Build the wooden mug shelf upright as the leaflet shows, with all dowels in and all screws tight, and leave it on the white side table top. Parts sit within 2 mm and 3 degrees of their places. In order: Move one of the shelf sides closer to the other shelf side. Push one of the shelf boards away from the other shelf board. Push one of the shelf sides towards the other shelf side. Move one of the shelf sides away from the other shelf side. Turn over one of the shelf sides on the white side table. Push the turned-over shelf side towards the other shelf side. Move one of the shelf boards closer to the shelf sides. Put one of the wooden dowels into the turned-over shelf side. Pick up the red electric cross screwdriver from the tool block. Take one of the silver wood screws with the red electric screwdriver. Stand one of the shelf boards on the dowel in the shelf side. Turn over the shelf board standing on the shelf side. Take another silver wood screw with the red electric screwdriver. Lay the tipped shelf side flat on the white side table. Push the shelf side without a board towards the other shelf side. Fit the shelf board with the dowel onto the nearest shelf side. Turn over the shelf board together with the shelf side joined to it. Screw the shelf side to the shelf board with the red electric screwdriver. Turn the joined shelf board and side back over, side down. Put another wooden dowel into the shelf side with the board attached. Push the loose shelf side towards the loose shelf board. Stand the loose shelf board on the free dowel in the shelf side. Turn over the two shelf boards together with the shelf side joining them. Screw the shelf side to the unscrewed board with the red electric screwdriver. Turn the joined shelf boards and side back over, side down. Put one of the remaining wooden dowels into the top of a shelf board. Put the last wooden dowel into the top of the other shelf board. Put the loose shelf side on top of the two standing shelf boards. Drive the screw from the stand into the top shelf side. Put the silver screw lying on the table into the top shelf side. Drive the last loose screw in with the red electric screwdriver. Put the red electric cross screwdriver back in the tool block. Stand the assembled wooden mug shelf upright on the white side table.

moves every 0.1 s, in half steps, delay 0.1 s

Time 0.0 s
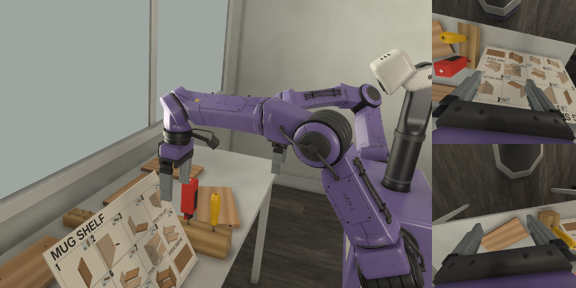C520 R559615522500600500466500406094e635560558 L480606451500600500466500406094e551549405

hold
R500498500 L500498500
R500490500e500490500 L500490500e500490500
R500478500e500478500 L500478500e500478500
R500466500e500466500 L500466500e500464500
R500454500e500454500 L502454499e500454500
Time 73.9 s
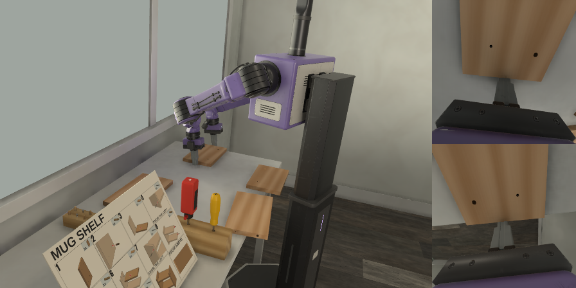C520 R511673716514599497407514534000e575581695 L487673651513599493593485467000e478586577

hold
hold
R492504488 L504502507
R496502495 L502502499
R498500501 L499498493
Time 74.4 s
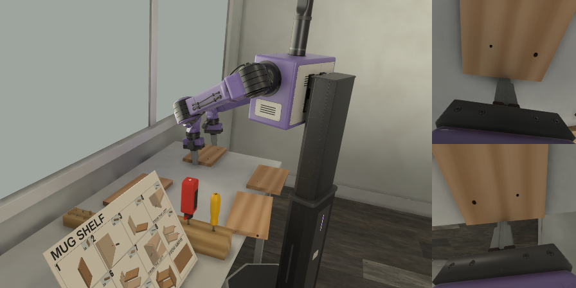C520 R511673716514599497407514534000e575581694 L487673651513599494593486467000e478586577

R501492507 L497492487
R503466513 L494466484
R505444515500500500500 L494444484
R505448512 L498448488
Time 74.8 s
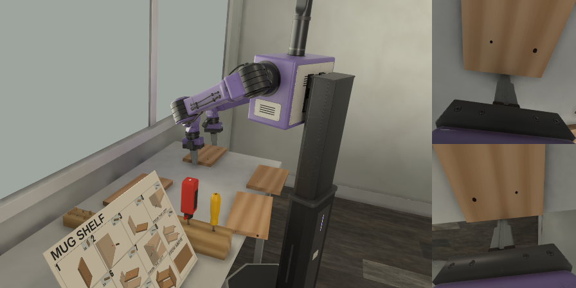C520 R511670717513599495407514534000e575581695 L486671649513599495593486466000e476586574

L499468493500500500500
R503488503
R500496500
hold
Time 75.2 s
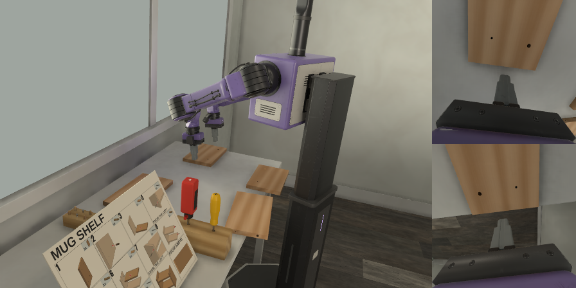C520 R511665718513599495407514533000e578578699 L486665648513599495593486466000e473582572

hold
R500494500 L509466495
R500490500 L518432493e482476482
R500486500 L529404488e475466477
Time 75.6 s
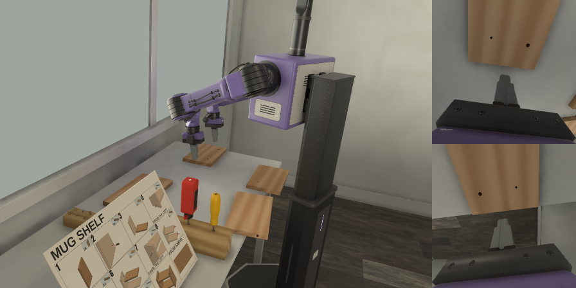C520 R511665718513599495407514533000e578577699 L486663648513599495593486466000e473582572

R500484500 L538396486
R500484500 L545396482
R500484500 L548396480
R502484499 L550398478
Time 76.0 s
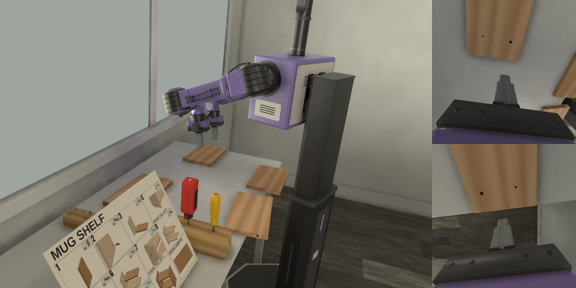C520 R511662718513599495407514533000e578576700 L492647646513599496593486466000e468576568

R500484500 L548402480
L535428486
hold
hold
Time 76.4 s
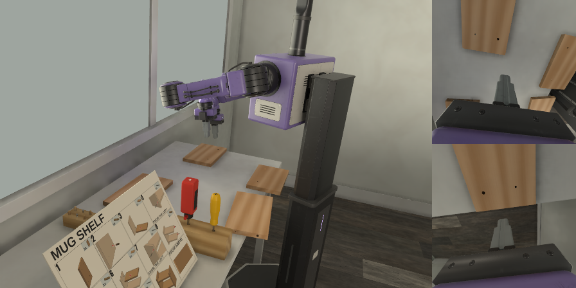C520 R511660718513599495407514533000e579575701 L499633643513599496593486466000e466570566

R500500500
hold
hold
B498500497
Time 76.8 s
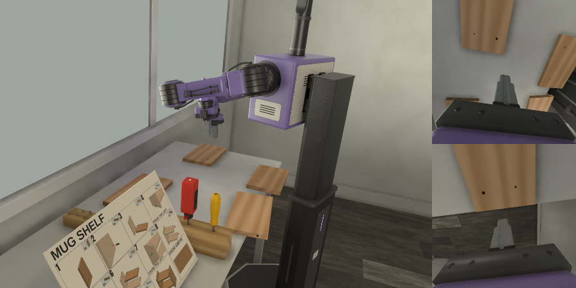C520 R511660718513599495407514533000e579575701 L500632643513599495593486466000e465569566

B492500490
B484500480
B475501470
R507496499 B467501460
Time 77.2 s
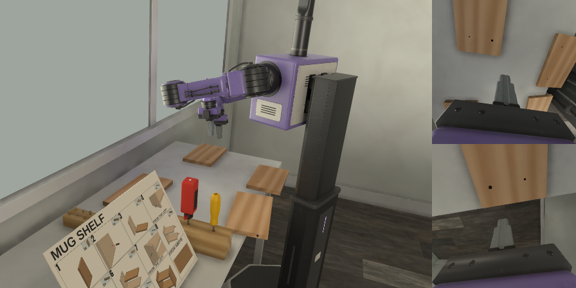C520 R519660719514599495408515537000e585575699 L505632644513599495592485462000e467569568

B459502451
L504498499 B452502443
R504498498 B446503435
B442504428
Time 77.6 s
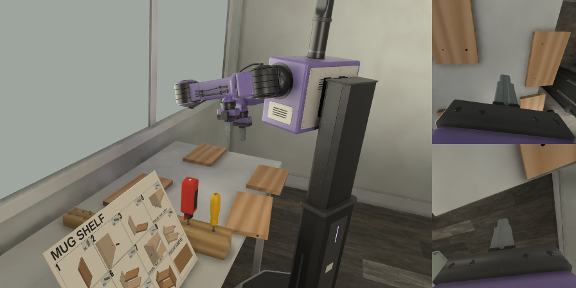C520 R554660715512599493415514551000e614575687 L528632642512599493585486449000e478569573

B439504422
B436505421
R501498498 B434505419
L499498497 B434505419
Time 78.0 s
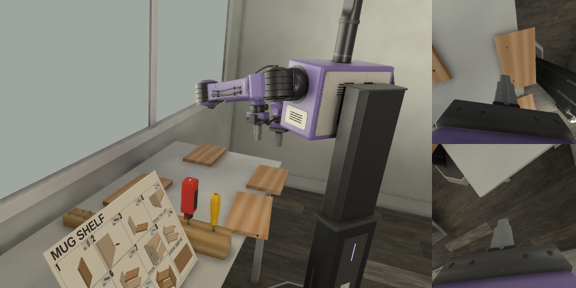C520 R604660699510599490429514569000e653575659 L562632635510599490571486431000e496569579

B436505421
B438505423
B441504427
B446504434
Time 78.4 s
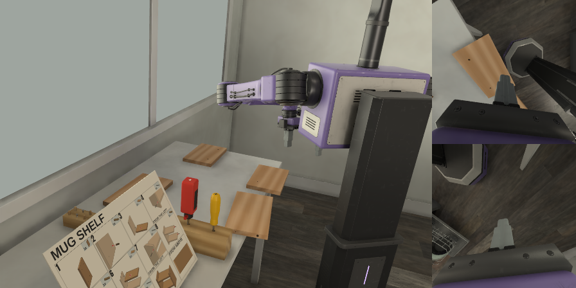C520 R649660672507599488447514584000e688575621 L593631619507599488553486416000e516569581

B452503440
R496500501 B458503449
L496502504 B465502459
R496502504 B473501468
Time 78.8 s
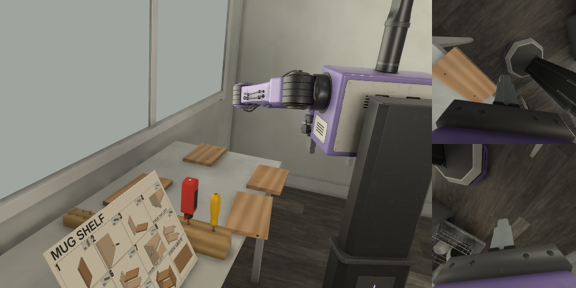C520 R677660646505599487462514592000e708575587 L613631603505599487537486408000e531569578

B482501479
L496502504 B491501489
R496502504 L496502504 B498501498
B500501506
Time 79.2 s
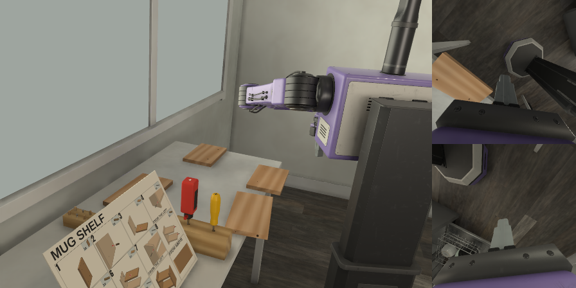C520 R683660636505599487467514593000e713575573 L617631597505599487533486407000e536569576

B499501514
B498501523
R498498498 B498501533
B497501541
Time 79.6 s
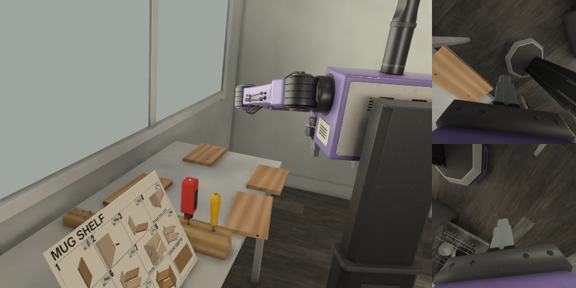C520 R676660639505599487462514592000e710575576 L612631597505599487538486408000e533569572

L496500500 B496501549
B495501556
R496498500 B495500563
B494500568
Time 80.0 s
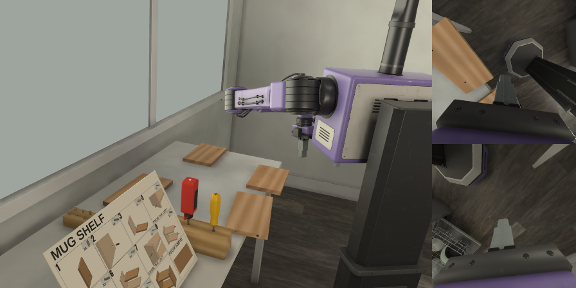C520 R654660643507599488449514585000e697575585 L597631592507599488550486415000e523569557

B493500573
L498500500 B493500578
B493500583
R498500499 B493500585
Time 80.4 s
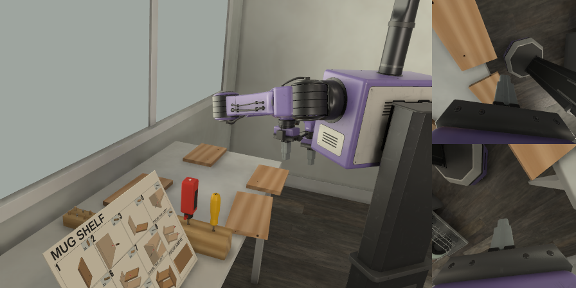C520 R621660643510599490432514572000e677575595 L577631581510599490567486427000e512569532

L498500499500498500500 B492500587
B492500588
L501500498 B492500589
B492500589
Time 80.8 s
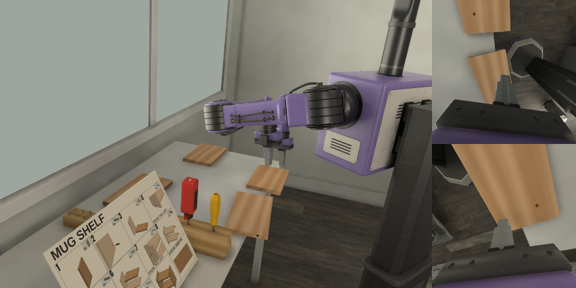C520 R585660634512599492417514554000e651575602 L557631563512599492583486447000e507569500

B492500587
B492501584
B493501581
B493501577
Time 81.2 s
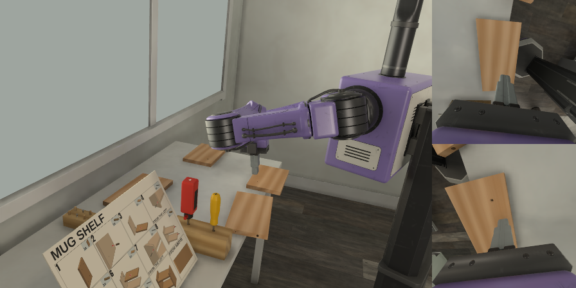C520 R553660617514599496406514532000e624575601 L543632541514599496594486468000e509569468

B493501572
B494501566
R503500501 B495501561
B495501553
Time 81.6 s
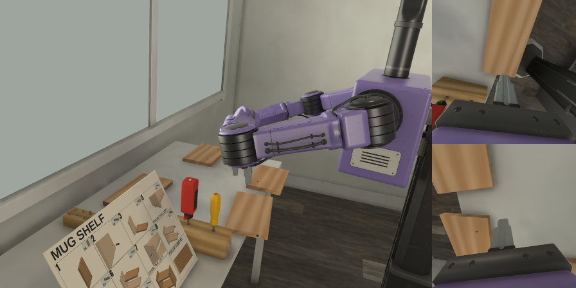C520 R530660598514599498402514513000e602575596 L535631521514599498598486488000e517569442

L501500502 B495501545
B496501537
R503498503 B497501529
L501500502500502500500 B497501519
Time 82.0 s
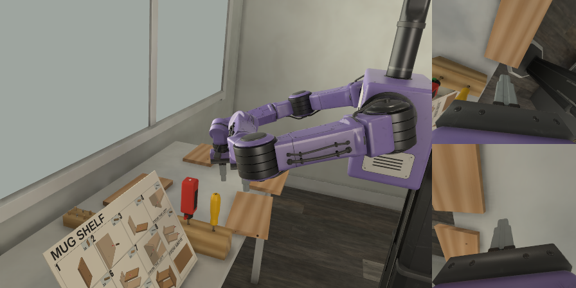C520 R518660583514599500401514500000e589575591 L533631508514599500599486500000e525569426

R501500504 B498501510
L501500504
hold
hold
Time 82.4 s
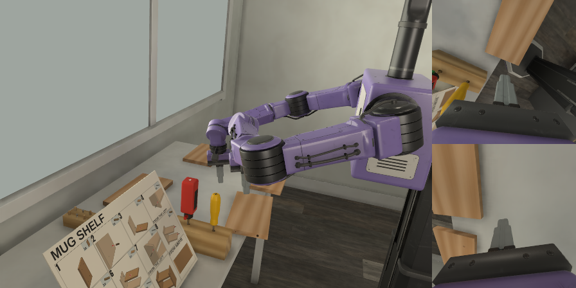C520 R516660580514599501401514497000e585575589 L533631505514599501599486502000e528569422

hold
hold
hold
R520500510501502515540 B500500500
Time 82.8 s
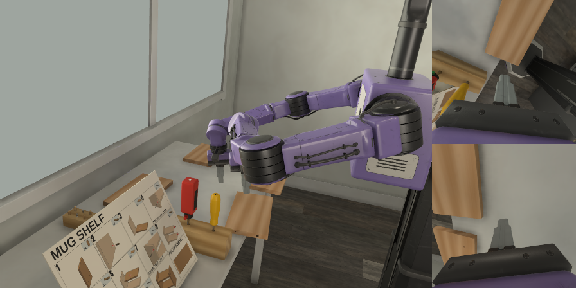C520 R516660580514599501401514498000e586575589 L533632506514599500599486502000e528569422

R539500520502504531540
R557498531503506544537
R563494533503506550500
R564492532503506550500
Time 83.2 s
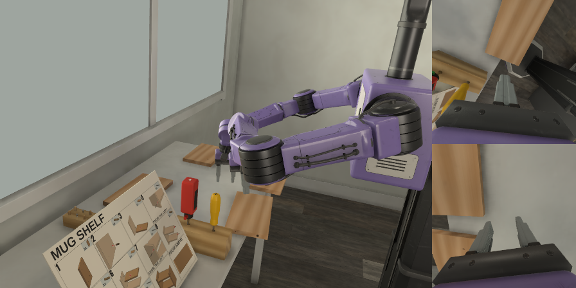C520 R522660584498600502400498500050e596575599 L532632506514599500599486502000e528569422

R563492529503506550500
R562490527503506550500
R563490529503506550500
R566490530503504550500
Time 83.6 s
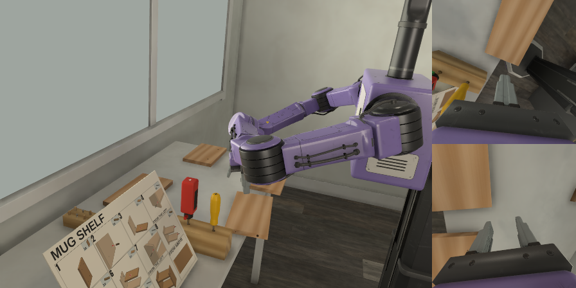C520 R532659589471595505404471503050e618574611 L533632506514599500599486502000e528569422

R566490532503504550500
R566490532503504550500
R566488532503506550500
R566488530503506550500
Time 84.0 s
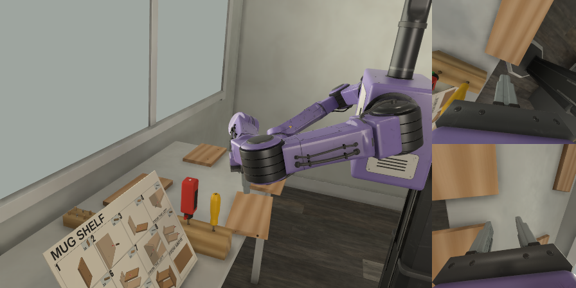C520 R542657595446583508417445505050e638570616 L533632506514599500599486502000e528569422

R568488531503506550500
R568490529505504549500
R568490529505504549500
R568490529505504549500
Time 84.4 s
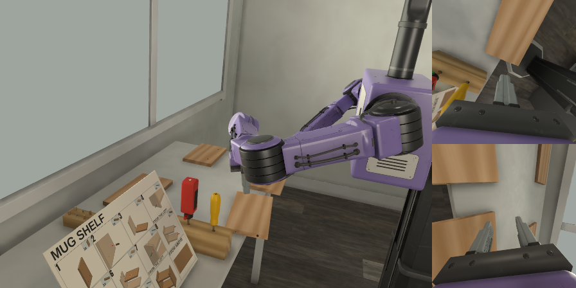C520 R553655600425566513435425506050e652564616 L533632506514599500599486502000e528569422

R570488530503506550500
R572488530503506552500
R574488529503506552500
R578492530504506554500
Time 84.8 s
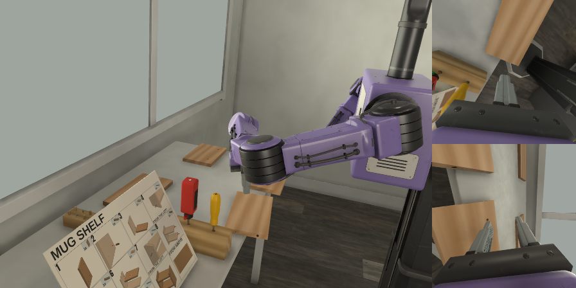C520 R564654605411543517457410505050e657561615 L533632506514599500599486502000e528569422

R581494531504506554500
R586498529504506554500e510548486
R591502530504508554500
R603514527505510551500
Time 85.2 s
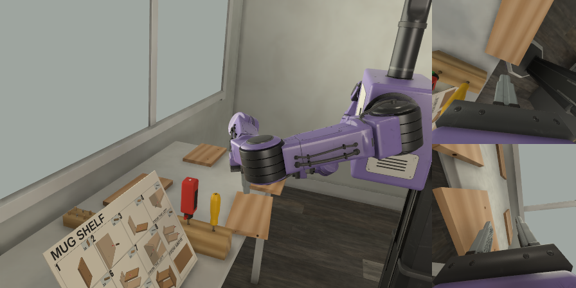C520 R577652609403517520484401504050e659565614 L533632506514599500599486502000e528569422

R612528524506514547500
R610558510506516528500
R595584498505518509500
R550592497504518494500
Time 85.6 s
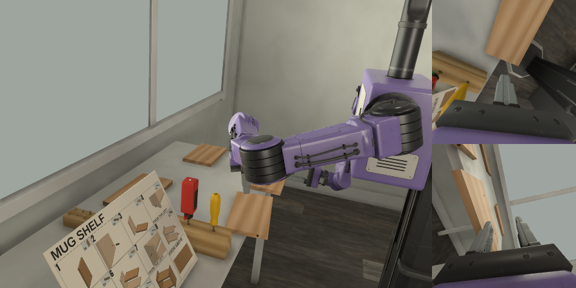C520 R594658612403495526505400502050e660577610 L533631506514599500599486502000e528569422

R501586504502516489500e492564465
R477560508
R479532507500506494500
hold
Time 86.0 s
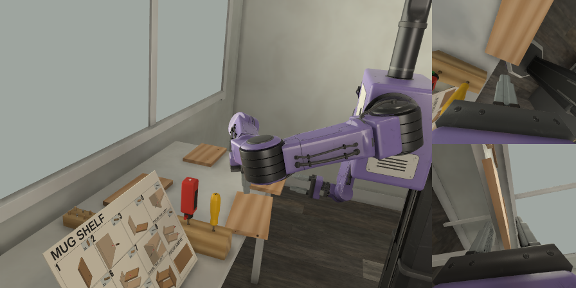C520 R596670612405499532501400500050e659588604 L533632506514599500599486502000e528569422

R499504503
hold
hold
R479500505
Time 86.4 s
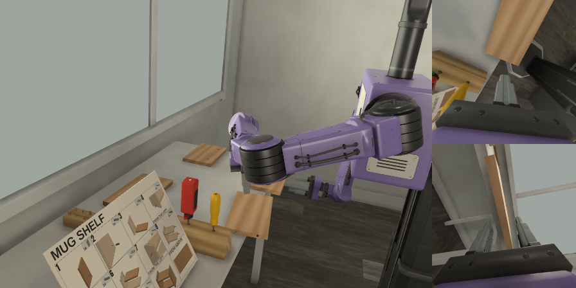C520 R596671613406500533500400500050e659589604 L533632506514599500599486502000e528569422

R455500511
R438500517
R435500521
R438500522
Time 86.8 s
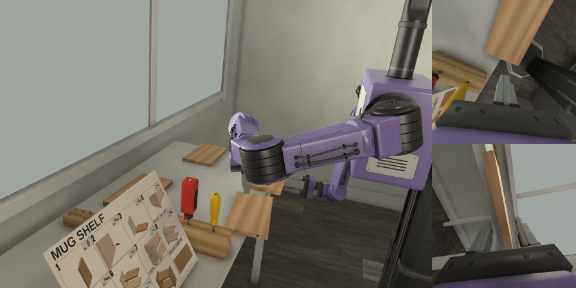C520 R589672615406500533500400500050e657589604 L533632506514599500599486502000e528569422

R444500522
R453500517
R462500513
R475500509
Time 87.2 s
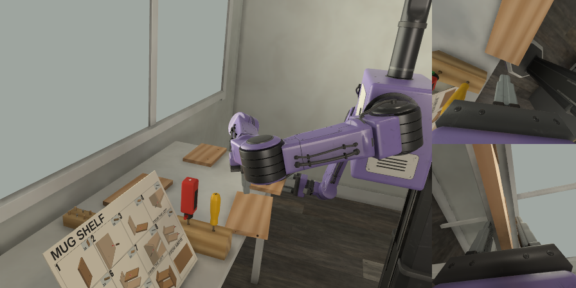C520 R580672618406500533500400500050e653590604 L533632506514599500599486502000e528569422

R487500505
hold
hold
hold
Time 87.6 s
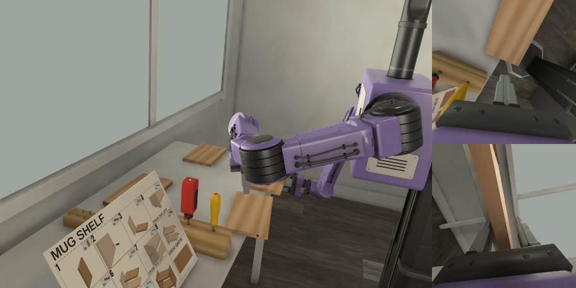C520 R578672619406500533500400500050e652591604 L533632506514599500599486502000e528569422

R500500500502500499460
R500500500502500499460
R500500500500500500462
hold
hold
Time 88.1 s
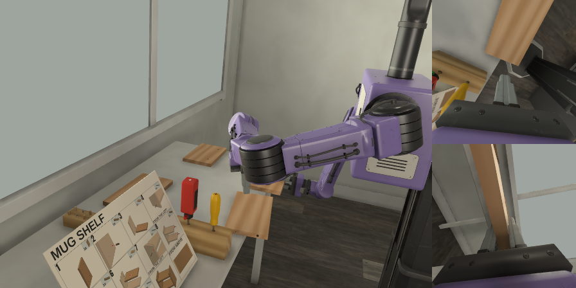C520 R578672619406500533500400500022e652591604 L533632506514599500599486502000e528569422

hold
R500482500503500497500e513486508
R500466500509500497500
R500448500523500492500
R499440498535500490500
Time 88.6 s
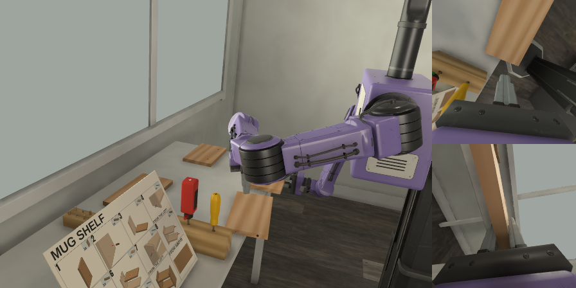C520 R578669619406501533498400497022e653589605 L533632506514599500599486502000e528569422

R499434496544500487500
R499432496546500486500
R499432496548498487500
R499436496549498487500
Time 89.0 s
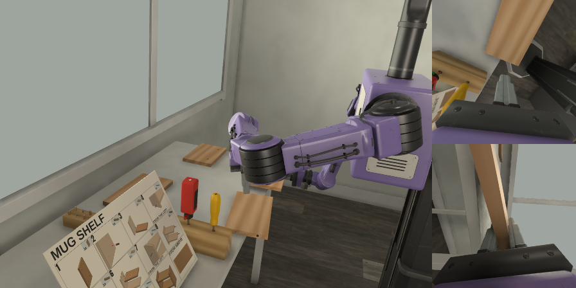C520 R578659619406502534489404475022e656581609 L533632506514599500599486502000e528569422

R499440496548500487500
R498446494548500485500
R497450492548500485500
R497454492548498485500
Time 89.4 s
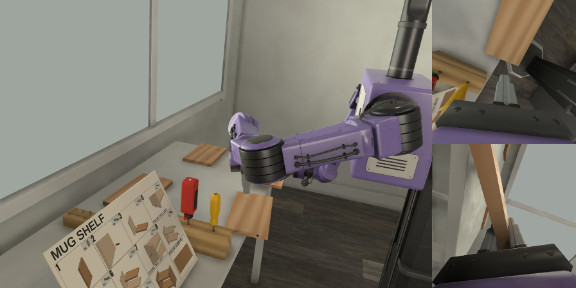C520 R578650618406501534481415450022e658573612 L533632506514599500599486502000e528569422

R497458492546500486500
R498460494546500486500
R497464492548500485500
R497466492548498485500
